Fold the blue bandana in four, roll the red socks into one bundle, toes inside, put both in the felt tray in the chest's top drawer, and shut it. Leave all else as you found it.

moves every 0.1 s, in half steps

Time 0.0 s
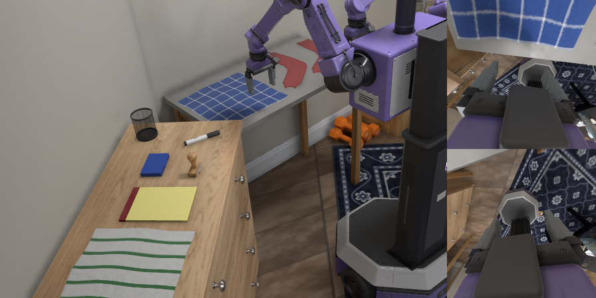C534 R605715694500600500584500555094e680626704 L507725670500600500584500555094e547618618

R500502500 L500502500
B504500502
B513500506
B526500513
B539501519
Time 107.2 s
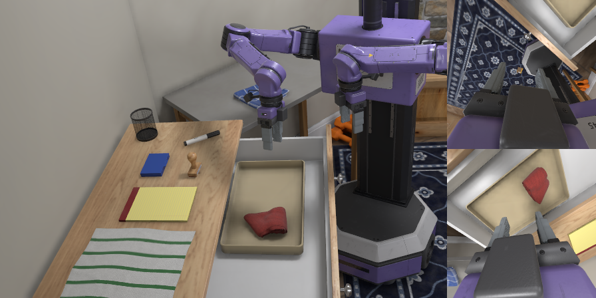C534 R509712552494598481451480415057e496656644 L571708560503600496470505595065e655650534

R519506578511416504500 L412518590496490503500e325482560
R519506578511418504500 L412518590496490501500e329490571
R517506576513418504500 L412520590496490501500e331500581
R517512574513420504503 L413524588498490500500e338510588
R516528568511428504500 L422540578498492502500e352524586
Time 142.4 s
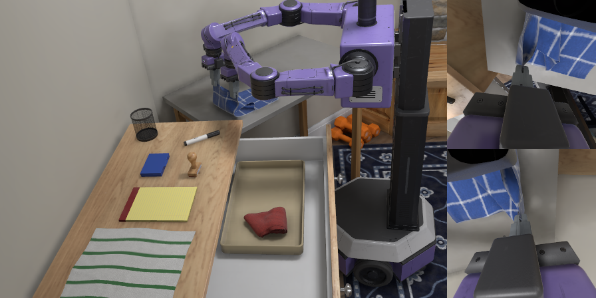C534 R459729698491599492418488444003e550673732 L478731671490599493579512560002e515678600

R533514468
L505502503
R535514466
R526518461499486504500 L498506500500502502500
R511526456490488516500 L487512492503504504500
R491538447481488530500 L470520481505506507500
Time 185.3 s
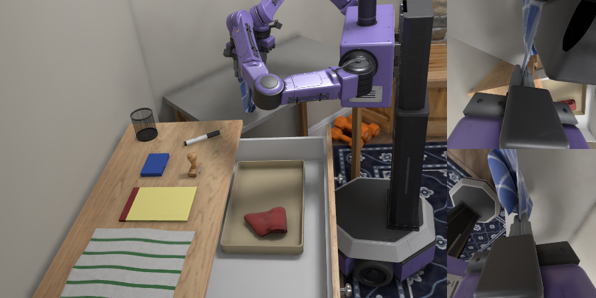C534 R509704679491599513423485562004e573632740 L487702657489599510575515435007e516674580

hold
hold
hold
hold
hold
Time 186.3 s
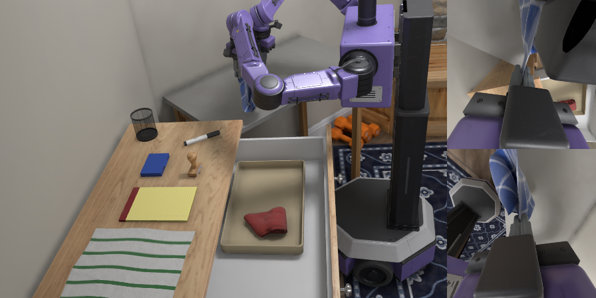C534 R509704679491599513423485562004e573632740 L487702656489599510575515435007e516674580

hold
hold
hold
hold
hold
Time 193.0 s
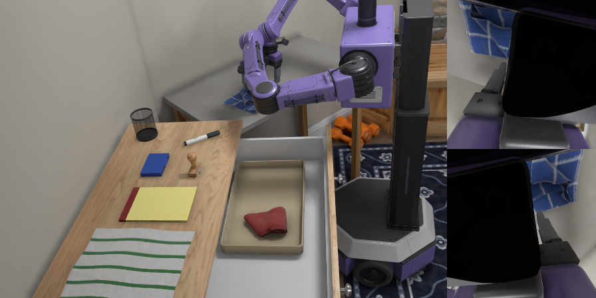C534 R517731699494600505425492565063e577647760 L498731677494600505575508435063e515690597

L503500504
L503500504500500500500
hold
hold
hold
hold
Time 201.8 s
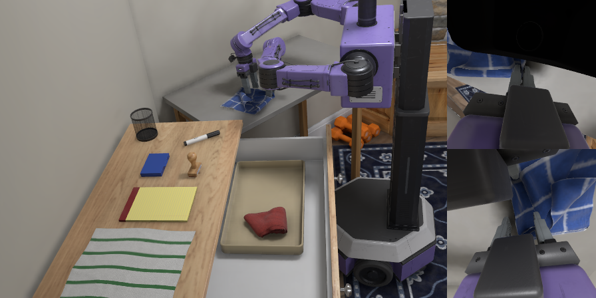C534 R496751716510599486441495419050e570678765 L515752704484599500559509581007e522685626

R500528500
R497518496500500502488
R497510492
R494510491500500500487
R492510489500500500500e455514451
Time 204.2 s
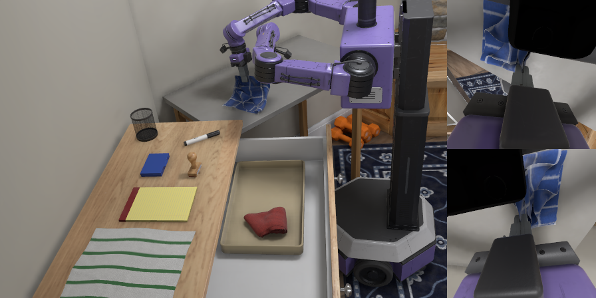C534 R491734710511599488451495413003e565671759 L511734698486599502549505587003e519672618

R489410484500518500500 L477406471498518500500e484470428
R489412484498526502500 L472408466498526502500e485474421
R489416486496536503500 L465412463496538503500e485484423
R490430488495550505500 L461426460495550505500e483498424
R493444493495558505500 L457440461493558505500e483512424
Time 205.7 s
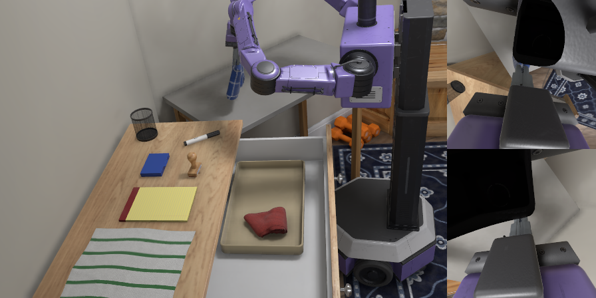C534 R485698699480597486402480504003e575645756 L484697677481597514598520496003e515671597

R502472475504566510500e467454410 L451470484502566512500e495546468
R500476476504566510500e463454399 L451474486504566512500e495546472
R499482472506566509500e459456389 L451482488504566512500e496546478
R497488470506566509500e457460379 L454488492506566509500
R497492468506568509500e453468368 L454494493506566509500e499532484
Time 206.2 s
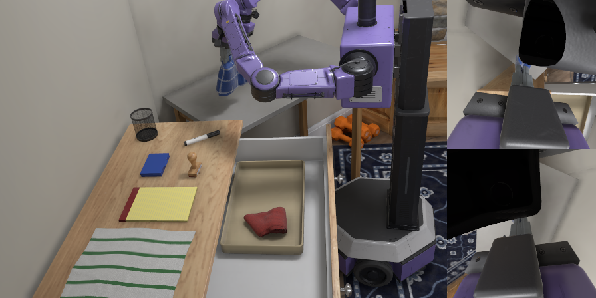C534 R485693693470595500416473546003e576634746 L474691673483595525584527453003e514677596

R497496468508566509500e450476360 L457498495505564507500e499522484
R497500470508560509500e451490364 L463498496507558507500e499510484
R498500476507550507500 L471498499507550507500e499504484
R500502486503532506500 L484498501505532505500
L492498501
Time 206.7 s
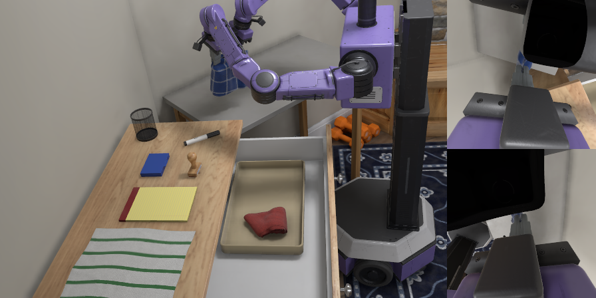C534 R483692685469593519445466576003e574628730 L465691672491593535555534424003e514678595

R505502505500506502500
hold
hold
hold
hold
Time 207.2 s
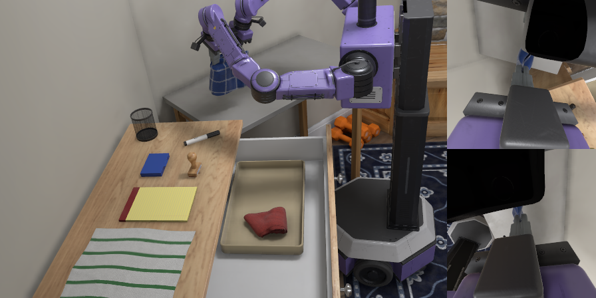C534 R483692685468593519447466577003e574628729 L464691672492593535554534423003e514678595

R503502508
L505500503
hold
hold
L504500501500502500500
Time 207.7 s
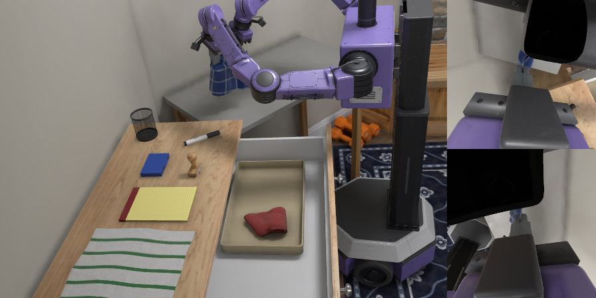C534 R483692685468593519447466577003e574628729 L464691672492593535554534423003e514678595

hold
hold
hold
hold
hold
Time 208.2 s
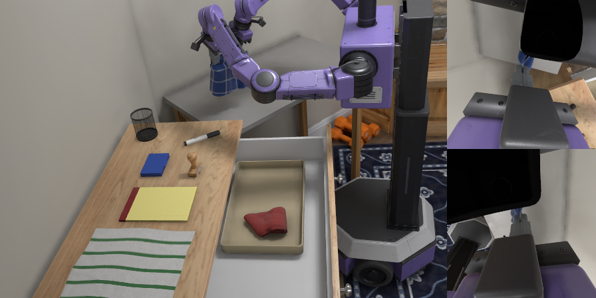C534 R483692685468593519447466577003e574628729 L464691672492593536553534422003e514678595

hold
hold
hold
hold
hold
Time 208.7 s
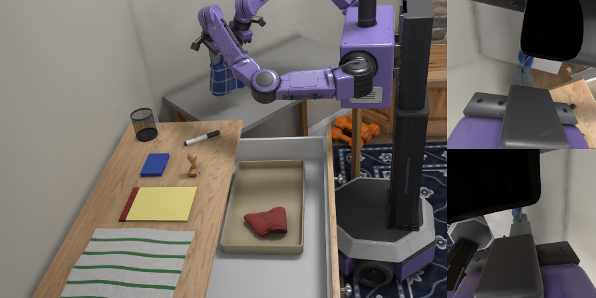C534 R483692685468593519447466577003e574628729 L464691672492593536553534422003e514678595

hold
hold
hold
hold
hold
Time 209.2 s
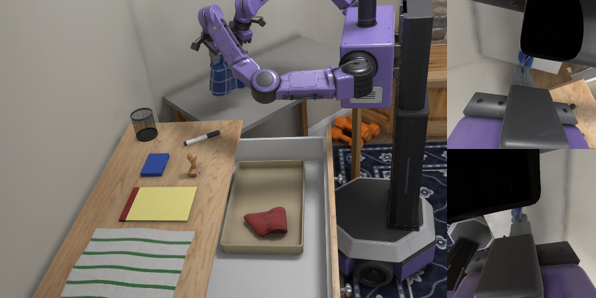C534 R483692685468593519447466577003e574628729 L464691672492593536553534422003e514678595

hold
hold
hold
hold
hold
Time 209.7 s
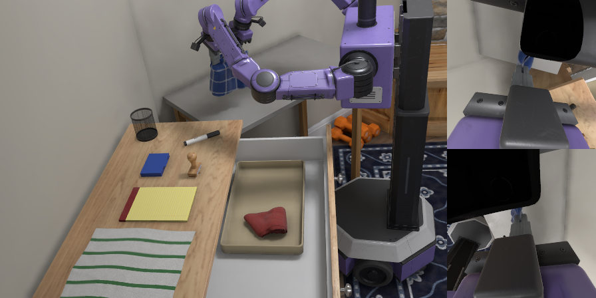C534 R483692685468593519447466577003e574628729 L464691672492593536553534422003e514678595

hold
hold
hold
hold
hold
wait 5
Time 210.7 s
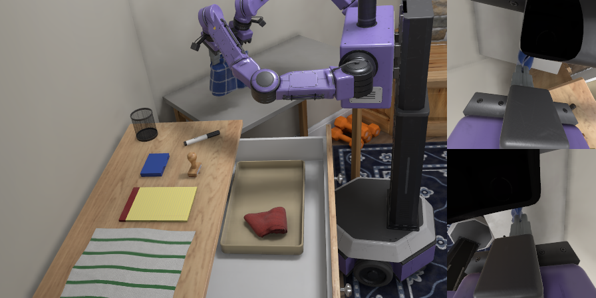C534 R483692685468593519447466577003e574628729 L464691672492593536553534422003e514678595

R505484507 L503480504
R505464507 L503460504
R507444507 L505438503
R509438507502500498500 L504430501
R509444507 L505434503e504468512
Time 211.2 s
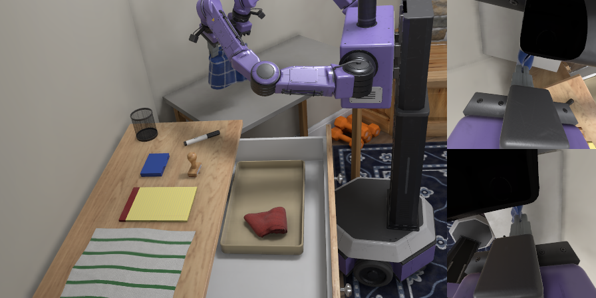C534 R483683685468593519447466578003e576626728 L464682672492593535553534422003e515672597

R509454507 L504446501
R509476507 L505466503
hold
R511506504 L504494501
hold
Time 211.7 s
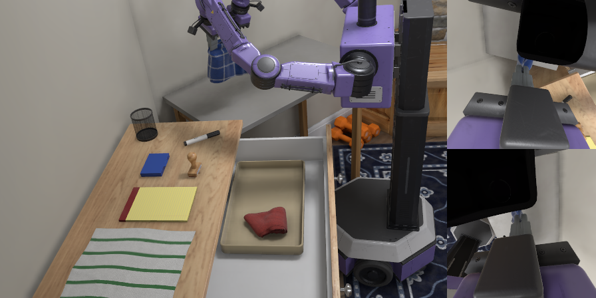C534 R483677685469593519447466578003e577625727 L464676672492593536553534422003e516667600

hold
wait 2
L504498501
R511510504
hold
hold
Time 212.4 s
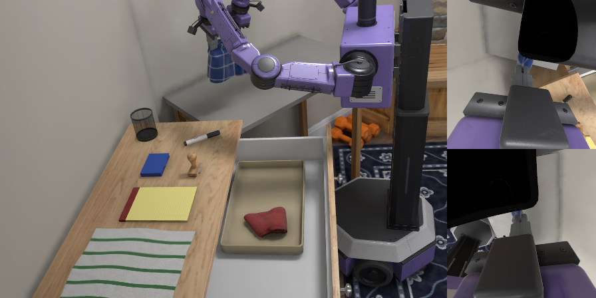C534 R483677684469593519447466578003e577625727 L464676672492593536553534422003e516667600

hold
hold
R511512506 B500500501
B500500507
B500500518
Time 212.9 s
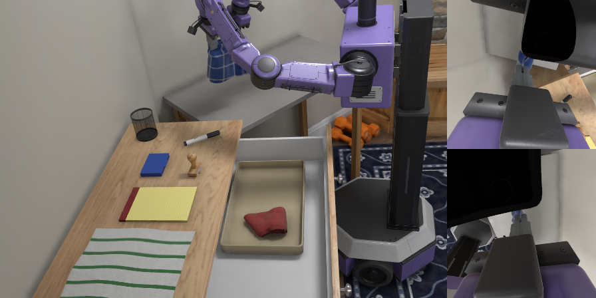C534 R483677684468593519447466577003e577624727 L464676671492593535553534423003e516667599

B499500531
R510510498 L503500495 B499500543
R505506495 L504498489 B499500553
R499496492 L504498485 B499500562
R493492485 B499500569
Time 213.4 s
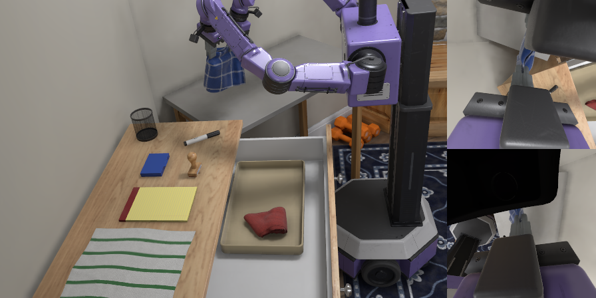C534 R480678666467593514435467568003e564625715 L463676650486594533565533431003e525668580

R497492472502500502500 L501500469502498500500 B499500577
R498500466 B498500584
R503502457 L506506461 B498500587
R507500454 B500501586
L510502472 B501501585
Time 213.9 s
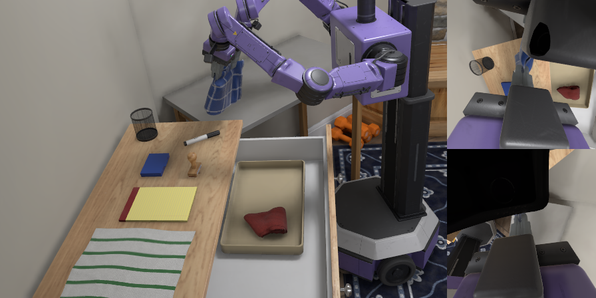C534 R482677623464593504419466547003e549627687 L471675603478594527582533453003e552670550

B501501581
B500501576
B500501570
R496500503 L501504504 B500501563
B500501554
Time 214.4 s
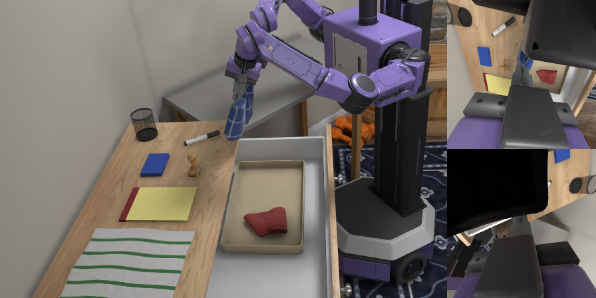C534 R493678588464593495409466525003e541627667 L487675566471594521591533476003e579670536

L510502496502500502500 B499501543
R512494496 B499501532
R506496501498500500500 B499501520
hold
R494502503 L497504505
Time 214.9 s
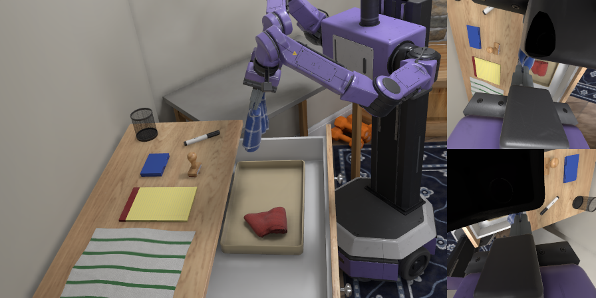C534 R501677575464593491407465515003e540627659 L498675552469593518593534485003e592671532

hold
hold
hold
hold
L510500496
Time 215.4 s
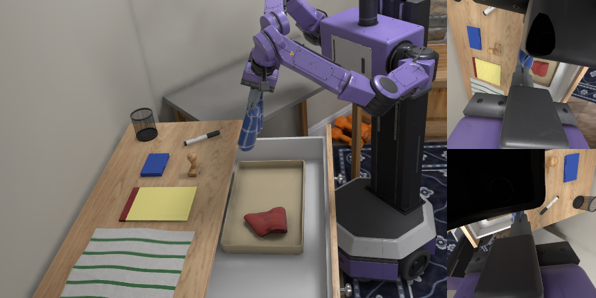C534 R500677576464593490407466516003e540627660 L496676553469593518593534485003e591671532

hold
hold
hold
hold
R506500499 B500500500
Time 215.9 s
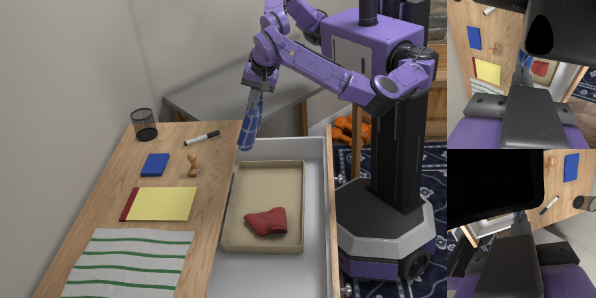C534 R500677576464593490407466516003e540627660 L496675553469593518593534485003e591671532

R504502499
L506502499
hold
hold
R504498497
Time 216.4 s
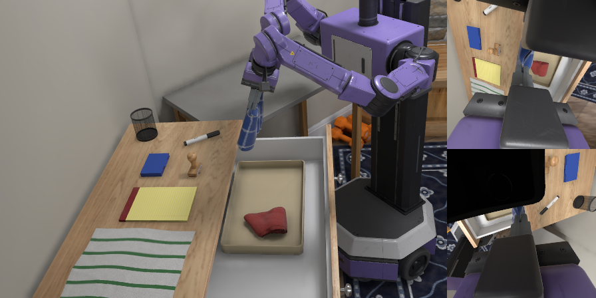C534 R500678576464593490407466516003e540627660 L496675553469593518593534485003e591671532

hold
hold
hold
hold
hold
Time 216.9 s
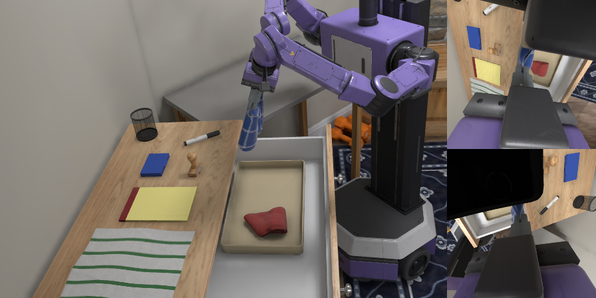C534 R500678576464593490407466516003e540627660 L497676553469593518593534485003e591671532

hold
hold
hold
hold
hold
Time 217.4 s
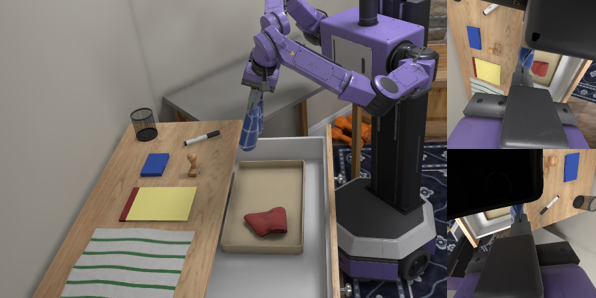C534 R500678576464593490407466516003e540627660 L497676553469593518593534485003e591671532

hold
hold
hold
hold
hold
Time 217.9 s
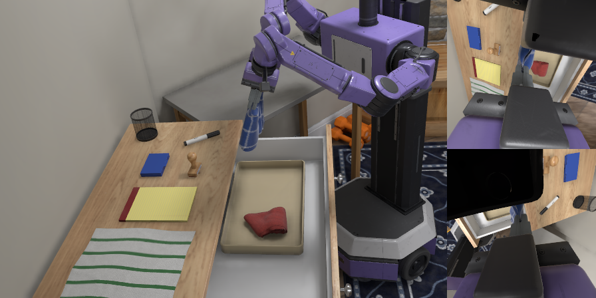C534 R500678576464593490407466516003e540627660 L497676553469593518593534485003e591671532

hold
hold
hold
hold
hold
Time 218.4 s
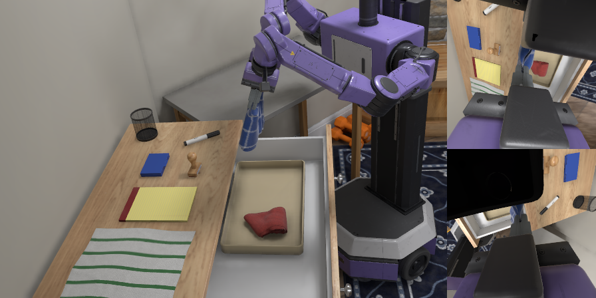C534 R500678576464593490407466516003e540627660 L497676553469593518593534485003e591671532

hold
hold
R500520498 L504524501
R498546498500500502500 L500548502503500504500
R494578501501498504500 L496582503
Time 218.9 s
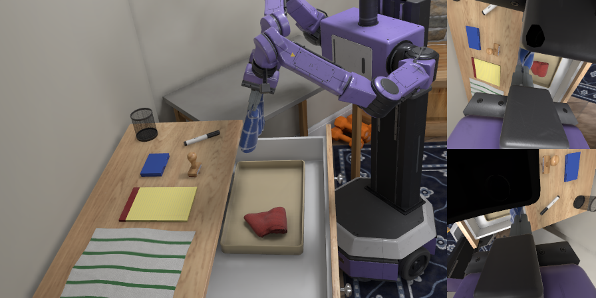C534 R500680576464593491407466516003e540627660 L496678553469593518593534485003e592672531

R492598501501498504500 L492600503503498506500e464554526
R488608502501498504500 L489612506503500506500e462560529
R486608502501498506500e453526524 L487612506501498508500e463562533
R482604503e445534513 L485608507501500508500e461554535
R480598503501500508500e445534511 L481602505501500508500e458550540
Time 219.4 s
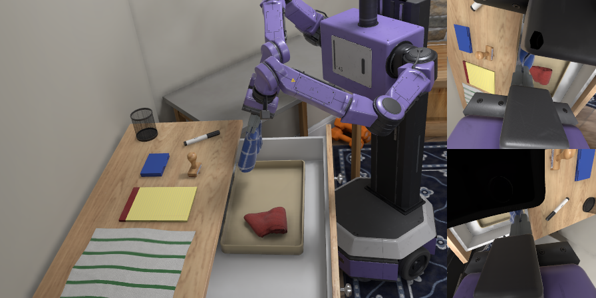C534 R497701577461592491408463514003e536630659 L493699555465592518592537486003e594686529

R476592504501500508500 L479596506503500508500e455544544
R474588502501500508500 L474590504503500508500e455538546
R470584503501500508500 L472586505504500510500e451536549
R472580503501500508500 L472582505502500510500
R474570502 L476572502501498508500
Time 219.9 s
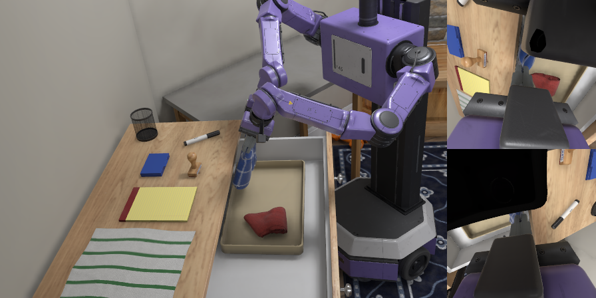C534 R491718578457590492410458514003e532637656 L488716556461590520590542486003e594697531

R482556501501498506500 L482560501501498506500
R488536500 L490538502
L498520500501500504500
hold
hold
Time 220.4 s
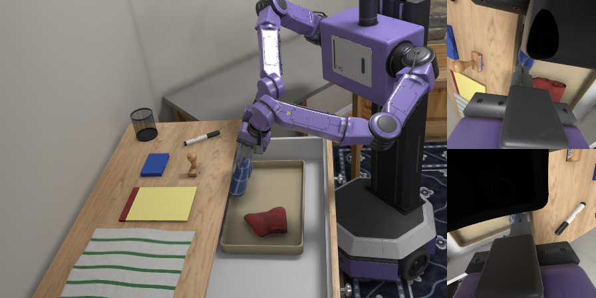C534 R487727579454589492411455513003e531639654 L484726556458589519588545486003e594701532

hold
hold
hold
hold
R505498493 L506500497
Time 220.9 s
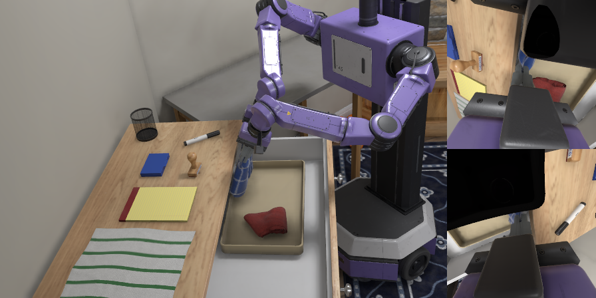C534 R488727579454589492411455513003e531639654 L484725556458589519588545486003e594701532

R507496491 L505502495
hold
R505498493
hold
hold
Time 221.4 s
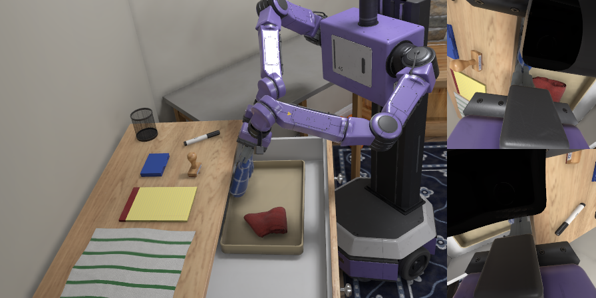C534 R488727578454589492411455513003e531640653 L484726556458589519588545486003e594701532

hold
hold
hold
hold
hold
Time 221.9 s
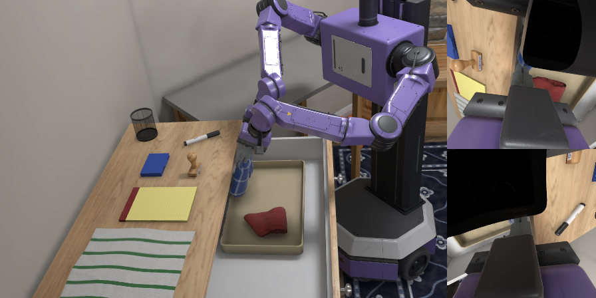C534 R488727578454589492411455513003e531640653 L484726556458589519588545486003e594701532

hold
hold
hold
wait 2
R519512495500500498500 L519514495502500498500
R535524492499500494500 L537526494501500494500e475504522
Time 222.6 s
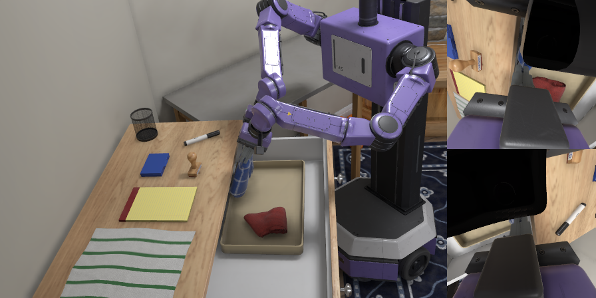C534 R489727578455589492411456514003e531640653 L485726556459589519589544486003e594701532

R553538489498500490500 L553540489500500490500e485510517
R561542488498500486500 L563546487498500488500e488510512
R567546487497500482500 L567550487497500484500e488508512
R569548488497500480500 L571552488497500480500
R571550488496500478500 L571554488498500476500
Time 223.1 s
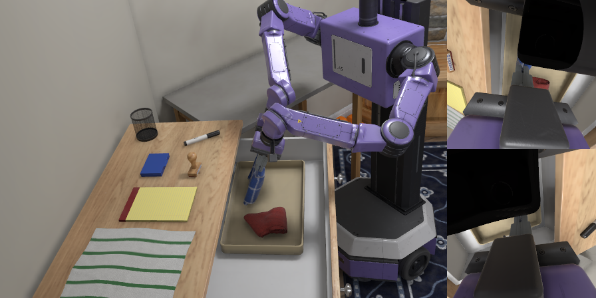C534 R501736576464593490407466514003e531642650 L497735554468593518593534485003e601705528

R571552486496500476500 L571556488498500476500
R569554486496500476500 L569560486498498476500
R565558487498500476500e452544516 L565564489498500476500e476506516
R561560490498500478500e452546518 L561566490498500478500e473510519
R557562488496500478500 L557566490496500478500e471512521
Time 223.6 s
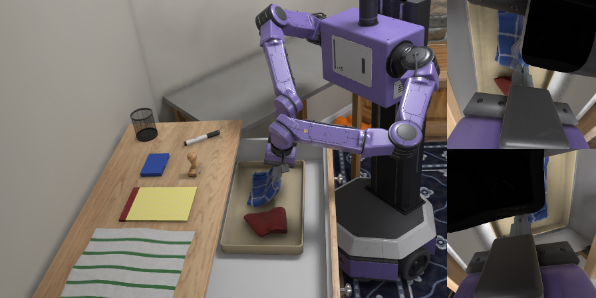C534 R514748574480597489403482515003e529648648 L510747552484597516597518485003e607706526

R551560489496500478500 L553566491497500480500e469510521
R547558490497500480500 L547564492497500480500e464510524
R539556491497500482500 L541562493499500482500e460510527
R534556494497500484500 L536560494499500484500e460510527
R530552495498500486500 L532556495498500486500e456512530
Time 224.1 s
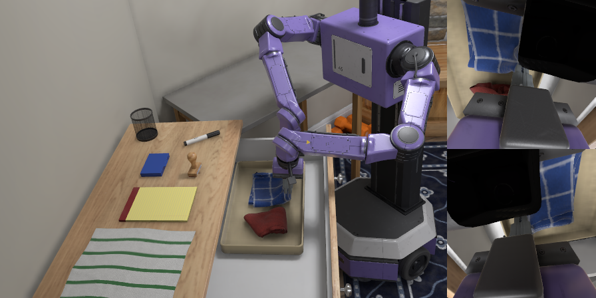C534 R522758572492599486401494515003e526656645 L518759550496599514599506485003e609709526

R526546496498500488500 L526548496498500488500
R517530495 L520534497
R510516496499500494500
L506508499500500498500
hold
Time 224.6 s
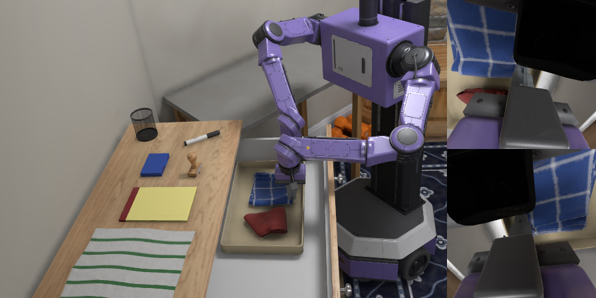C534 R525764572498599485401500515003e524661645 L521765550502599513599500484003e609711527

R504500497500500500500
hold
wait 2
L504504497
L504506497
hold
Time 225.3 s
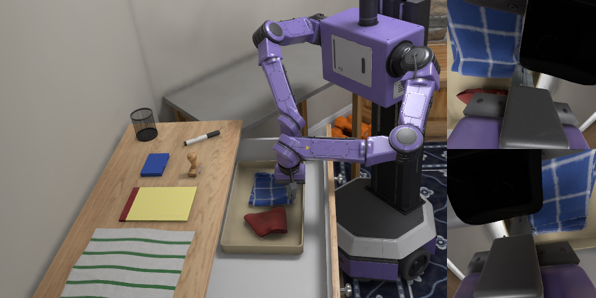C534 R525764572498599485401500515003e524661645 L521765550502599513599500484003e609711527

hold
hold
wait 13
R504504497499500492500 L506506499499500492500
R506508497497500484519 L508510499497500484519
R504508499497500484500
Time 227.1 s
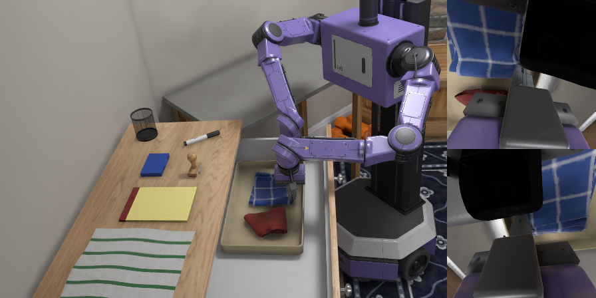C534 R525765572501599485401503515010e523662646 L521765550505599512599497484003e607710527

R502508500
hold
R508500497499500496500 L508502499501500496500
R513498496497500484500 L514502498499498484500
R515492495495500472500 L516496497497498472500
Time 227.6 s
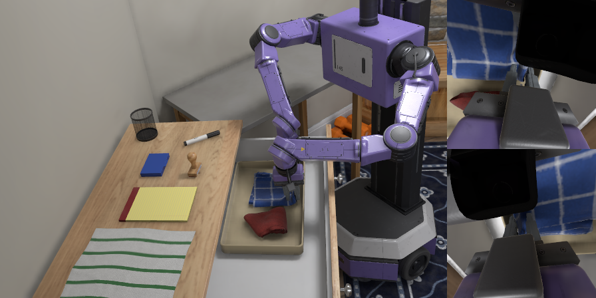C534 R526765572507598484402510515022e521665647 L522766550511599512598490485022e605709528

R510468498 L510470498496500476500
R500438500498500488507 L502436498498500488506e432460530
R490406504501500504500 L491406497501500504500e446454519
R485388505502500512500e483442556 L485390496502500512500e454450514
R479378508503500518500e489434557 L479384495503500518500e454444514
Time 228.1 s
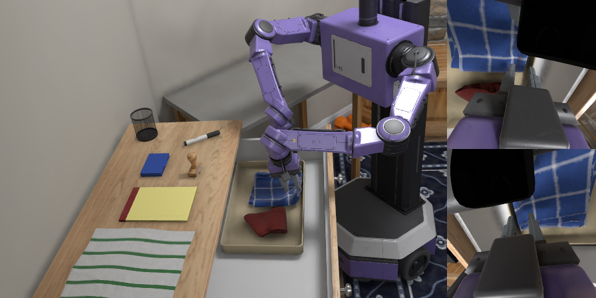C534 R525752572514597482403517515029e518660653 L522753549519598510597483485028e600702528

R473376511505500519496e495434558 L473380496503500520496e452442516
R472376513506500521500e499434557 L471380495504500522500e450442518
R476384512505500519497 L473386496506500521493e447446523
R481402509503500518500 L479404495505500517500
R485428507502500512500 L485430496504500513500
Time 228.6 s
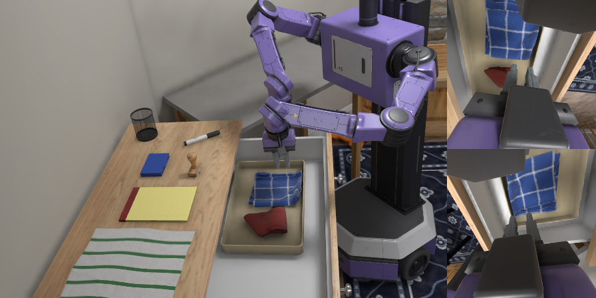C534 R520728575501599485401503516022e522645659 L515729549505599512599497485021e600693525

R490458502501500508500 L491458497
R496480499
hold
L504502497
hold
